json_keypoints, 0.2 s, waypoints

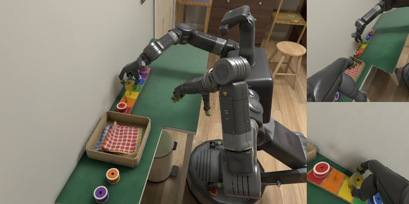R 623 50 905, 7 12 -99, 100 -4 7, 41, tips 15 18 124, 24 73 125, 6 74 125, -10 43 56, -22 41 51. L 287 336 1083, 0 0 -100, -86 52 0, 96, tips 15 12 123, 21 -106 124, 4 -106 125, -13 -107 122, -28 -104 102. Base. Camera 290 914 1598, 17 -73 -67, -97 -23 -1
{"right": {"points": [613.8, 35.5, 1023.6, 592.3, 51.1, 902.7, 653.0, 48.7, 907.0], "thumb": [15.2, 18.0, 124.3], "index": [23.9, 73.4, 125.1], "middle": [6.3, 74.4, 125.1], "ring": [-10.1, 43.0, 56.1], "little": [-21.7, 41.5, 51.3]}, "left": {"points": [286.8, 336.0, 1202.7, 236.9, 365.4, 1082.7, 336.3, 305.6, 1082.7], "thumb": [15.1, 12.0, 123.1], "index": [21.1, -105.7, 124.2], "middle": [4.0, -106.2, 125.3], "ring": [-12.5, -106.9, 121.5], "little": [-28.1, -104.4, 102.2]}, "base": [0.0, 0.0, 0.000]}

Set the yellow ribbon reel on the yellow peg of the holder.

{"right": {"points": [613.9, 35.7, 1015.9, 599.9, 51.0, 895.5, 645.7, 49.2, 898.7], "thumb": [16.0, 29.4, 122.6], "index": [23.5, 68.0, 124.2], "middle": [6.0, 68.7, 123.3], "ring": [-10.2, 43.2, 55.8], "little": [-21.1, 40.6, 52.1]}, "left": {"points": [286.9, 335.7, 1202.8, 237.0, 365.3, 1082.8, 336.4, 305.4, 1082.7]}}
